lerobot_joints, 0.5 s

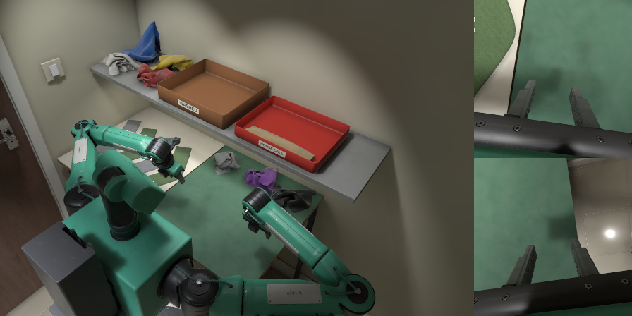R joints 91 56 -77 137 -94 96 -100, 437 -210 932, 26 1 -97, 0 -100 -1, 50. L joints 88 56 -74 139 -101 97 -99, 444 212 933, 35 0 -94, 1 -100 0, 50. Torso joints 503. Base. Camera -263 -590 1960, 61 44 -66, 60 -80 3
{"right_j1.pos": 90.8, "right_j2.pos": 56.0, "right_j3.pos": -76.5, "right_j4.pos": 137.2, "right_j5.pos": -94.4, "right_j6.pos": 96.4, "right_j7.pos": -99.6, "right_grip.pos": 45, "left_j1.pos": 88.3, "left_j2.pos": 56.1, "left_j3.pos": -74.4, "left_j4.pos": 139.3, "left_j5.pos": -100.7, "left_j6.pos": 97.2, "left_j7.pos": -99.0, "left_grip.pos": 45, "t1.pos": 503.5, "forward.pos": 0.0, "left.pos": 0.0, "turn_left.pos": 0.0}

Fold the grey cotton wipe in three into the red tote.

{"right_j1.pos": 90.8, "right_j2.pos": 56.0, "right_j3.pos": -76.6, "right_j4.pos": 137.3, "right_j5.pos": -94.5, "right_j6.pos": 96.4, "right_j7.pos": -99.6, "right_grip.pos": 45, "left_j1.pos": 83.2, "left_j2.pos": 55.7, "left_j3.pos": -78.0, "left_j4.pos": 137.6, "left_j5.pos": -109.3, "left_j6.pos": 93.6, "left_j7.pos": -100.1, "left_grip.pos": 45, "t1.pos": 503.5, "forward.pos": 0.2, "left.pos": 0.0, "turn_left.pos": 0.0}
